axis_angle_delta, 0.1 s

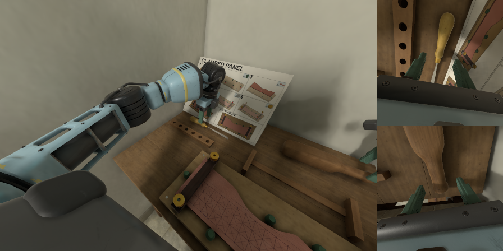R 677 -367 861, 1 0 -100, 100 -9 1, 66. L 676 202 858, 1 6 -100, 98 -19 -1, 56. Base. Head 29 41. Camera 215 40 1228, 66 36 -66, 48 -88 0

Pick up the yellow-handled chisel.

right position: -0.1 0.1 -0.4; rotation: -0.30 0.65 0.70 0.4
left position: 0.0 0.4 -0.3
